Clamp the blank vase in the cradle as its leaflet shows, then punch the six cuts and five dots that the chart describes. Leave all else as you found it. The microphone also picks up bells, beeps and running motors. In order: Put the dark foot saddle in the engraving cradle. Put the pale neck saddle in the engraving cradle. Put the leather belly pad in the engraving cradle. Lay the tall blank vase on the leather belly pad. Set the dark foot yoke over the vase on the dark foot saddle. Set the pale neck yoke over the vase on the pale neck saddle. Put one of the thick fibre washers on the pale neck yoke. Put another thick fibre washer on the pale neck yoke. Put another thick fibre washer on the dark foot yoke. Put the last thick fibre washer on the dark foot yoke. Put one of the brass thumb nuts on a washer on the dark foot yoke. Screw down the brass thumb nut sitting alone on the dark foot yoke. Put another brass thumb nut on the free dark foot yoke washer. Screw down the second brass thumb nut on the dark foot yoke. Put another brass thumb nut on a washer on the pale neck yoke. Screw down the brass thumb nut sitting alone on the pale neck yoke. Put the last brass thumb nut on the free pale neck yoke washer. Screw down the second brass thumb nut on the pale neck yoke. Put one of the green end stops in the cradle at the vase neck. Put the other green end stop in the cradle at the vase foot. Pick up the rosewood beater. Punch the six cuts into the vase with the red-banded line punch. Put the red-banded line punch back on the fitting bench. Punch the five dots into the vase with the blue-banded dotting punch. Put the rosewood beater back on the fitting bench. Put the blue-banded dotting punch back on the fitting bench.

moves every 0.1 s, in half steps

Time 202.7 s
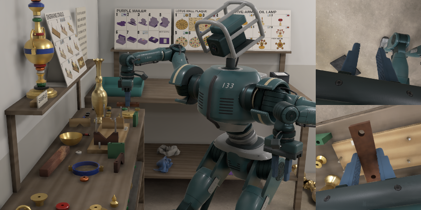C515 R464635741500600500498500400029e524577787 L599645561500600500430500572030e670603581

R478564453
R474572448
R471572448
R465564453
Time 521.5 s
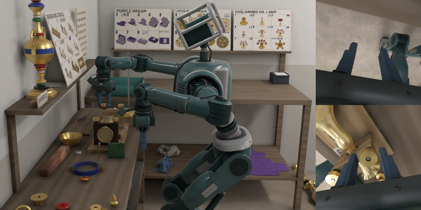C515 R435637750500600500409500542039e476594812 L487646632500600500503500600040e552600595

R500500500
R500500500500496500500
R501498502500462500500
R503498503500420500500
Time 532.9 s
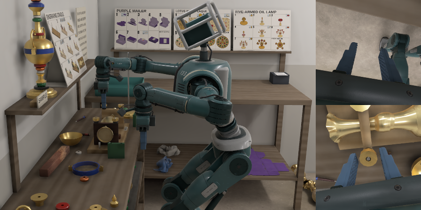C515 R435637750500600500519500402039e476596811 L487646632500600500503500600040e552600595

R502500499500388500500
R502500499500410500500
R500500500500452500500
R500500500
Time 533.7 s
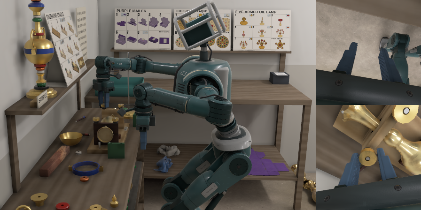C515 R434637750500600500573500431029e476596811 L487646632500600500503500600040e552600595

hold
hold
hold
R502500499500520500500
R503500500500562500500
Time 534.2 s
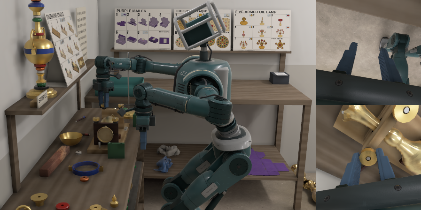C515 R434637750500600500569500428028e476596811 L487646632500600500503500600040e552600595

R501500502500596500500
R501500502500610500500
R501500502500614500500
R501500502500612500500
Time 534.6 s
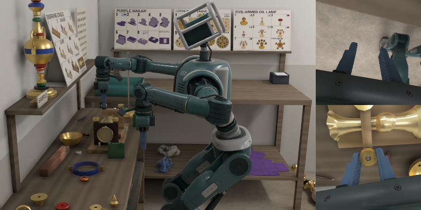C515 R434637750500600500504500400028e476596811 L487646632500600500503500600040e552600595

R503500503500614500500
R503500503500612500500
R503500503500614500500
R503500503502612499500
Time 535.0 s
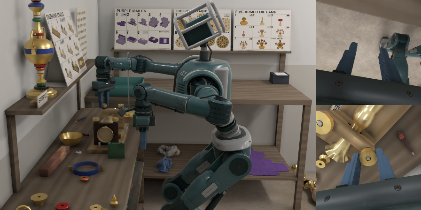C515 R434637750500600500431500428028e476596811 L487646632500600501503499600040e552600595

R503500503502612499500e501492502
R503500503502612499500
R504500502502614499500
R505500503502614499500
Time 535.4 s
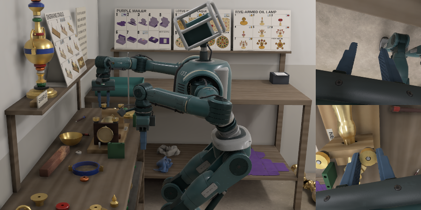C515 R435637750500600499400500499028e476595812 L487646632500600500503500600040e552600595

R505500503502592499500
R504500502502550499500
hold
hold
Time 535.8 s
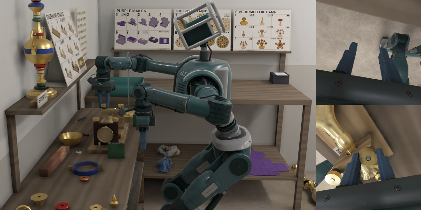C515 R435637750500600499408500540028e476594812 L487646632500600500503500600040e552600595

R500500500500500500500
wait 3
R500500500500500500514
R500500500500500500511
hold
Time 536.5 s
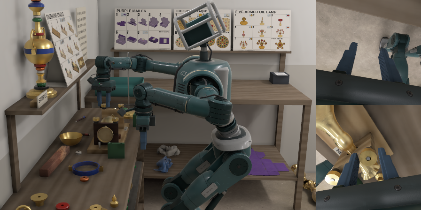C515 R435637750500600499408500540039e476594812 L487646632500600500503500600040e552600595

hold
R500500500500498500500
R501500502502468499500
R503500503502426499500
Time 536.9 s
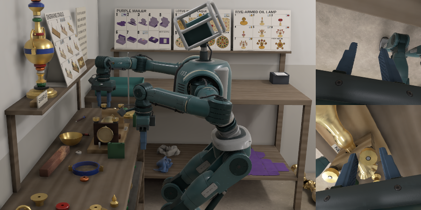C515 R435637750501600500403500526039e476594811 L487646632500600500503500600040e552600595

R501500502500400500500
R500500500500390500500
R500500500500390500500
R497500500499388498500
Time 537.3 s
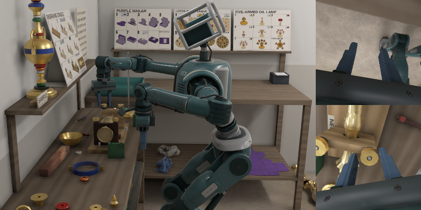C515 R435637750500600500414500450039e476595811 L487646632500600500503500600040e552600595

R497500500499388498500
R499500498500390500500
R500500497500388500500
R500500497500388500500
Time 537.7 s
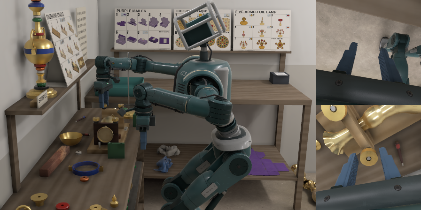C515 R435637750500600500476500403039e476595811 L487646632500600500503500600040e552600595

R499500498499390498500
R500500500499390498500
R502500499500388500500
R502500499500390500500
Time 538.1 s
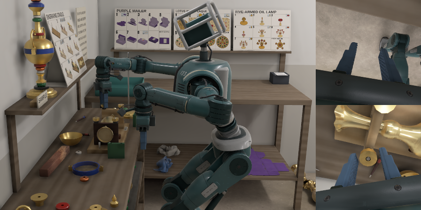C515 R435637750500600500553500415039e476596811 L487646632500600500503500600040e552600595

R502500499500420500500
R500500500500464500500
R500500500500492500500
R500500500500500500461
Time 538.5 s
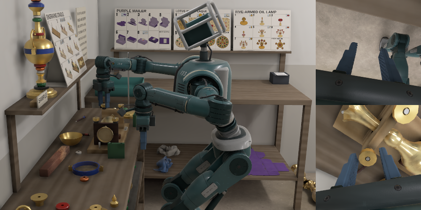C515 R435637749500600500573500431039e476596811 L487646632500600500503500600040e552600595

hold
hold
hold
hold
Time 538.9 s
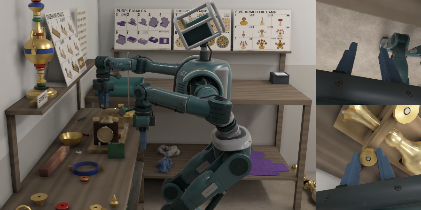C515 R434637750500600500573500431028e476596811 L487646632500600500503500600040e552600595

R502500499500532500500
R500500500500576500500
R500500500500604500500
R500500500500612500500
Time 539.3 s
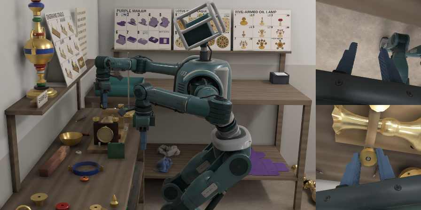C515 R434637750500600500527500404028e476596811 L487646632500600500503500600040e552600595

R501500502500610500500
R501500502500612500500
R501500502500612500500
R503500503500612500500
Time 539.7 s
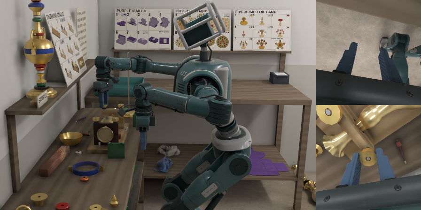C515 R434637750500600500450500413028e476596811 L487646632500600500503500600040e552600595

R503500503500612500500
R503500503502612499500
R503498503502610499500
R503498503503612500500e503490503
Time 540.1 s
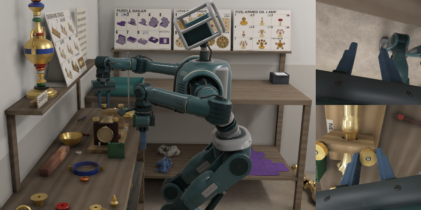C515 R435637750500600499403500476028e476596811 L487646632500600501503499600040e552600595

R504498502503612500500
R505498503502610499500
R505498503500578500500
R505498503500536500500
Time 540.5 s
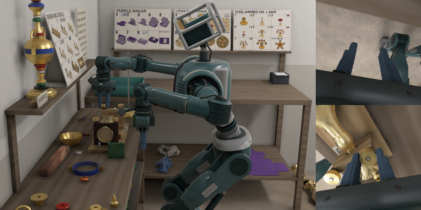C515 R435637750500600499408500539028e476595812 L487646632500600501503499600040e552600595

hold
hold
R500500500500500500500
hold
hold
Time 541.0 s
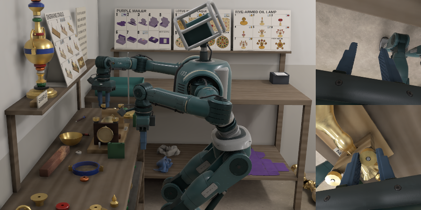C515 R435637750500600499409500541028e476595812 L487646632500600500503500600040e552600595

hold
hold
R501500502500500500514
R501500502500500500511
hold
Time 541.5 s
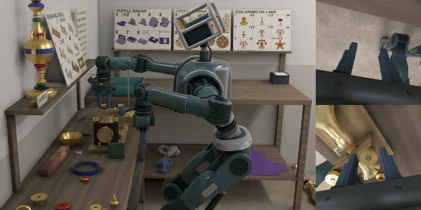C515 R435637750500600499409500541039e476595812 L487646632500600500503500600040e552600595

hold
R500498500502478499500
R501498502502438499500
R501500502502408499500
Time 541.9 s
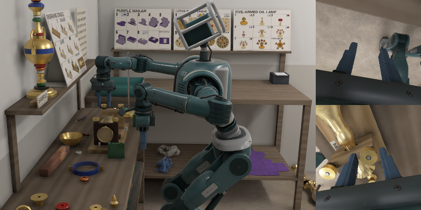C515 R435637750500600500401500514039e476595812 L487646632500600500503500600040e552600595

R501500502500400500500
R500500500500398500500
R499500498500396500500
R497500500499398498500
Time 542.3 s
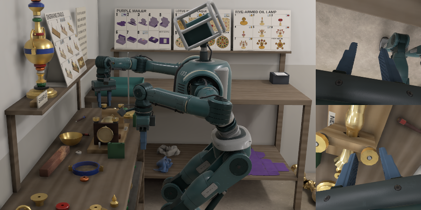C515 R435637750500600500417500444039e476595811 L487646632500600500503500600040e552600595

R499500498499398498500
R499500498500398500500
R500500497500398500500
R500500497500396500500
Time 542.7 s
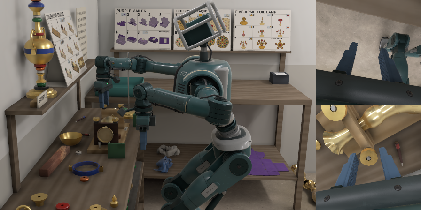C515 R435637750500600500476500403039e476596811 L487646632500600500503500600040e552600595

R500500500499398498500
R500500500500420500500
R500500500500460500500
R500500500500488500500
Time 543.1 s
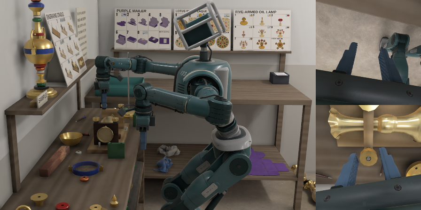C515 R435637750500600500521500402039e476596811 L487646632500600500503500600040e552600595

hold
R500500500500500500461
hold
hold
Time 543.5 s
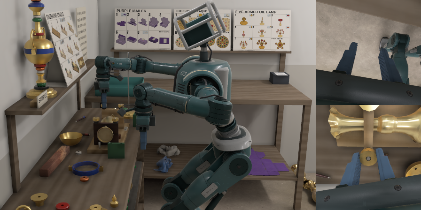C515 R435637750500600500521500402028e476596811 L487646632500600500503500600040e552600595

hold
R500500500500522500500
R500500500500562500500
R501500502500590500500
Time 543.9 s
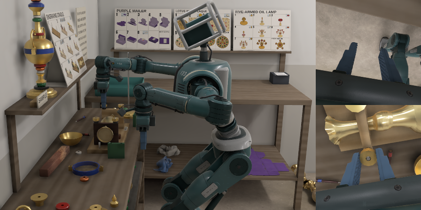C515 R435637750500600500494500400028e476596811 L487646632500600500503500600040e552600595

R500500503500600500500
R500500503500602500500
R500500503502602499500
R501500504502602499500
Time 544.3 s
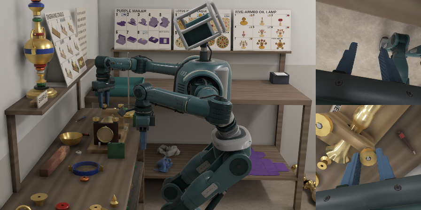C515 R435637750500600499429500430028e476596811 L487646632500600501503500600040e552600595

R503500503503602500500
R503500503503602500500
R504500505502604499500
R504500505502602499500
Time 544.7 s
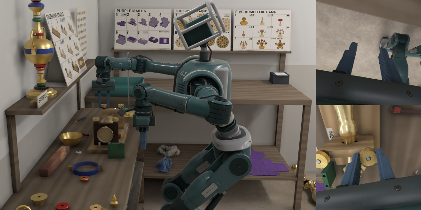C515 R435637750500600499400500495027e476596811 L487646632500600501503499600040e552600595

R504500505502604499500
R504500505502582499500
R500500500500492500500
hold
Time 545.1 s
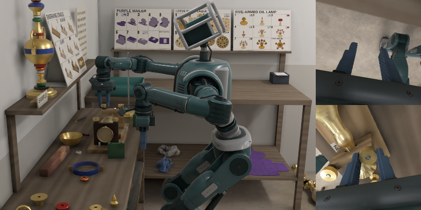C515 R435637750500600500402500521028e476595812 L487646632500600500503500600040e552600595

hold
hold
hold
R502500499500514500500
R502500499500528500500
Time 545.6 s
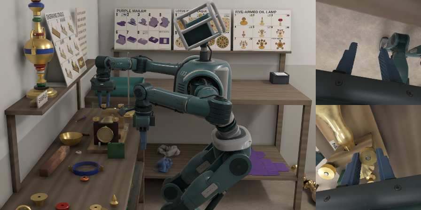C515 R435637750500600500403500523028e476595811 L487646632500600500503500600040e552600595

R502500499500536500500
R501500502500536500515
R501500502500524500512
R500500500500512500500
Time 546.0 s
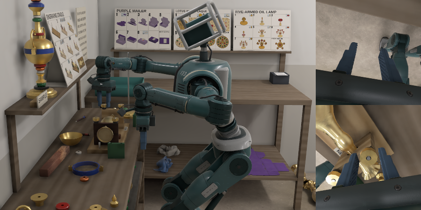C515 R435637750500600500410500543040e476595812 L487646632500600500503500600040e552600595

hold
R500496500
R501478502
R504460502500502500540
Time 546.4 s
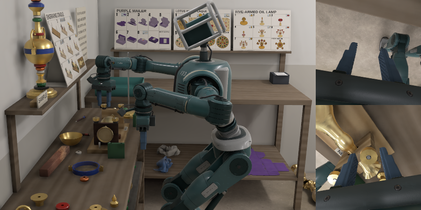C515 R435635750500600500410500545040e476595811 L487646632500600500503500600040e552600595

R521456509500514500540e508472512
R540464519500526500540e517462532
R553476528500534500532e523472549
R559482531499538498500e525482550
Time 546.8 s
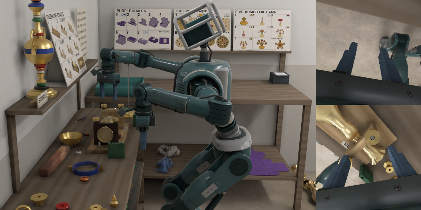C515 R442628753499600499419500558073e479588817 L487645632500600501503499600040e552600595

R560488530500540497500
R559486528502540499500
R562486529500540500500
R561486532500542500500
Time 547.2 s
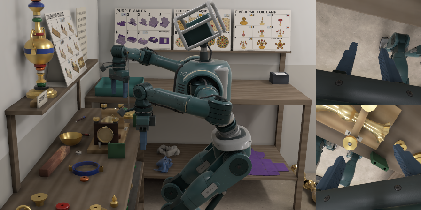C515 R455625759499600500439500579087e484586827 L487646632500600501503499600040e552600595

R556490531500540497500
R550494531500540497500
R536504530500536500500
R522512529500532500500
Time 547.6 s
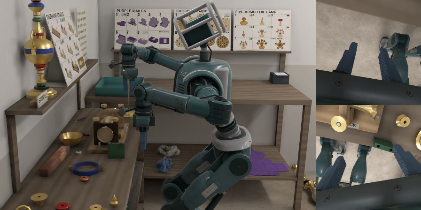C515 R465624766499600499463500593087e490586835 L487646632500600501503499600040e552600595

R508518525502524499500
R501520520500518497500
R497522521500518500500
R497528527500522500500
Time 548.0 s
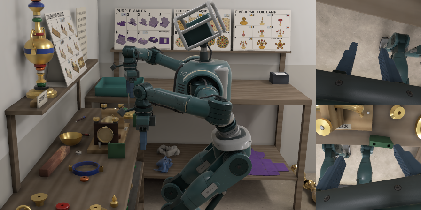C515 R466628771500600500478500598087e493588839 L487646632500600501503499600040e552600595

R495536534500528500500
R493542538500532500500
R493542538500532500500
R495536534500530500500
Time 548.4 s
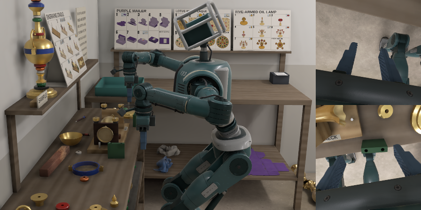C515 R464636778500600499500501600087e498592845 L487646632500600501503500600040e552600595

R495526525500522500500
R497516515500514500500
R498508507
hold
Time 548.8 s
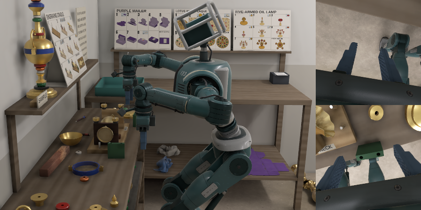C515 R464640782500600499512501599087e500594847 L487646632500600500503500600040e552600595

hold
hold
R513514497
R526532493
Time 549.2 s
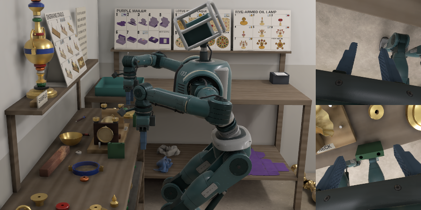C515 R465642781500600499512501599087e501594847 L487646632500600500503500600040e552600595

R535546491502502499500e507512508
R533550490e504512505
R525554492
R513556497
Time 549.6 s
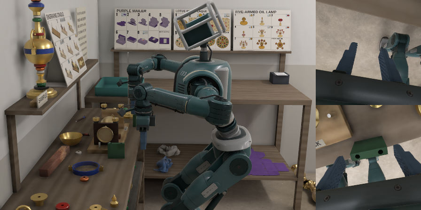C515 R471653780500600500512500599087e501598848 L487646632500600500503500600040e552600595

R504546499
R501534502
R500518500
hold
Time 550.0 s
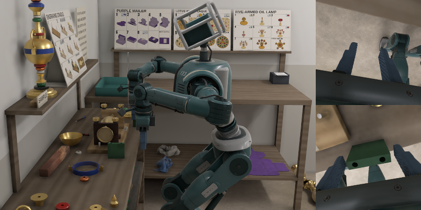C515 R471659780500600500512500599087e502601848 L487646632500600500503500600040e552600595

hold
R500500500501500502460
R500500500501500502460
R500500500500500500460
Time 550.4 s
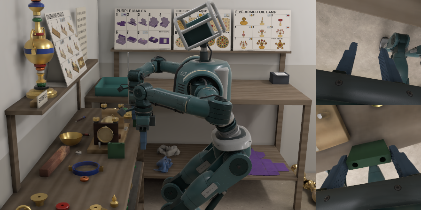C515 R471659780500600501513499599070e501601848 L487646632500600500503500600040e552600595

R500498500500500500460
R500500500500500500490
R500500500500500500490
R500500500500500500490
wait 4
R500480500
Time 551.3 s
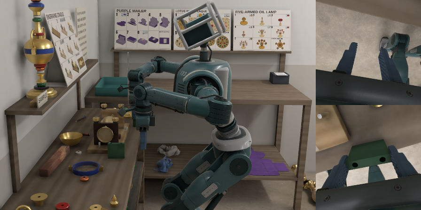C515 R471659780500600501513499599070e501601848 L487646632500600500503500600040e552600595

R499460498499500498500
R499446498
R499440498
R497428497500508500500
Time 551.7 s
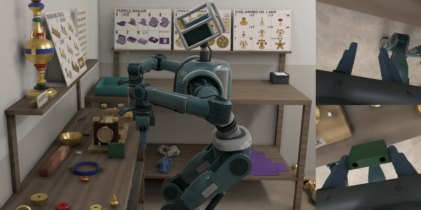C515 R471649780500600500513500599070e501597848 L487646632500600500503500600040e552600595

R498422494500518500500e496458493
R501434492500528500500e494464490
R501448489500536500500e492470488
R500456487500538500500e491474487
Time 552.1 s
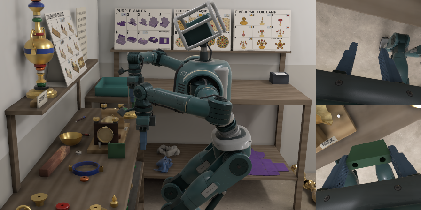C515 R471635778500600500531500595070e500590846 L487646632500600500503500600040e552600595

R497454487500540500500e490474485
R500456487500538500500
R498456486500538500500
R497460487502538499500
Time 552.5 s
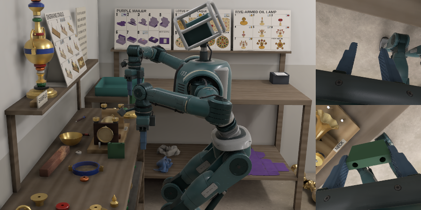C515 R471626775500600500556500583070e499585844 L487646632500600500503500600040e552600595

R492462488500538500500
R487472490500538500500
R479482491500538500500
R471496494500538500500
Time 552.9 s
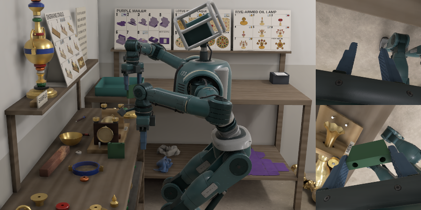C515 R468619773500600500577500564070e496581840 L487646632500600500503500600040e552600595

R464504494500538500500
R459510496500538500500
R456512495500538500500
R455514497500538500500
